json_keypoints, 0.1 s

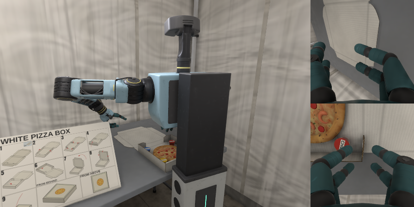R 362 -78 104, 0 1 -100, 97 23 0, 32, tips 19 -24 131, 19 24 131, -19 24 131, -19 -23 131. L 444 249 140, 14 -58 -81, -18 78 -59, 49, tips 18 -5 124, 19 -70 129, -19 -71 129, -19 -4 121. Base. Camera -671 452 548, 90 -38 -23, -39 -92 1
{"right": {"points": [361.6, -78.5, 223.9, 336.6, -83.5, 103.9, 386.8, -71.8, 104.0], "thumb": [18.7, -23.7, 131.4], "index": [18.6, 24.0, 130.9], "middle": [-18.6, 23.9, 131.3], "ring": [-18.6, -23.4, 131.3]}, "left": {"points": [427.6, 318.1, 236.3, 437.7, 276.0, 119.2, 450.2, 221.8, 160.1], "thumb": [18.3, -5.1, 123.8], "index": [18.6, -70.3, 129.3], "middle": [-18.6, -70.8, 129.1], "ring": [-18.6, -4.4, 121.4]}, "base": [0.0, 0.0, 0.000]}

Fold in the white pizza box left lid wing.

{"right": {"points": [361.0, -79.1, 224.0, 335.9, -84.1, 104.0, 386.3, -72.3, 104.1], "thumb": [18.7, -23.9, 131.4], "index": [18.6, 24.5, 131.2], "middle": [-18.6, 24.3, 131.3], "ring": [-18.6, -23.8, 131.3]}, "left": {"points": [427.9, 313.8, 215.2, 438.0, 271.9, 98.0, 450.6, 217.5, 139.0], "thumb": [18.3, -4.6, 123.6], "index": [18.6, -69.8, 129.6], "middle": [-18.6, -69.9, 129.1], "ring": [-18.6, -5.2, 121.0]}, "base": [-0.1, 0.0, 0.000]}
